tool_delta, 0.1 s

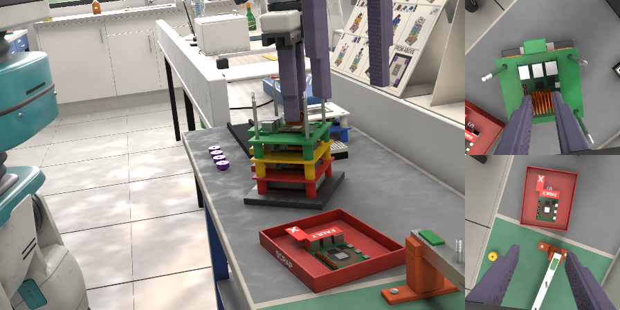R 118 130 631, 0 100 0, 92 0 38, 64. L 80 234 934, 0 100 0, 41 0 91, 27. Base. Camera 379, -3 30 95, 99 11 0

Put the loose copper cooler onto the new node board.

R500500500 L500500508500500500473
